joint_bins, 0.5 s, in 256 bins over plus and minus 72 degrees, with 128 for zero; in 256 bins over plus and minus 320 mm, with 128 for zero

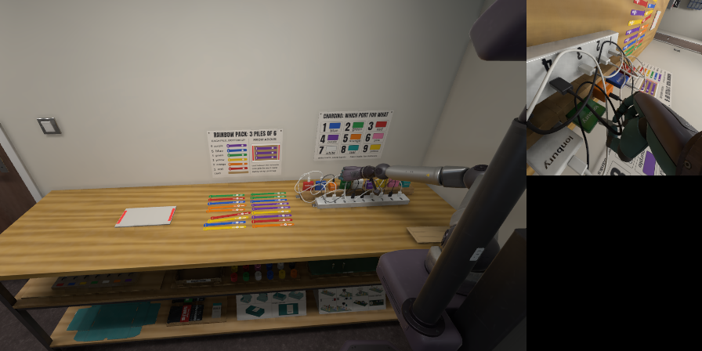R joints 40 84 68 80 121 -8 75, 762 85 129, 90 -1 -43, -8 98 -19, 1, tips 17 34 107, 18 56 109, 7 44 64, -10 41 58, -22 41 52. Torso joints 721. Base. Camera -380 531 823, 85 0 -52, 0 -100 0

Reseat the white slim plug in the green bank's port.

132 136 135 127 128 124 121 0 128 129 127 128 128 128 128 128 128 128 128 128 128 128 128 128 128 128 128
